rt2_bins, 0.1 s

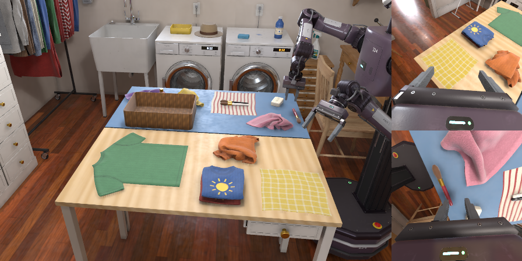R 435 -120 113, -3 -15 -99, 96 -27 1, 38. L 479 390 208, 58 40 -71, 57 -82 0, 110. Base. Camera 975 1482 870, -1 -86 -51, -100 1 0

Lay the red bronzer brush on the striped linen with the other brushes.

0 121 132 125 124 131 136 167 128 128 128 128 128 128 0 128 128 128
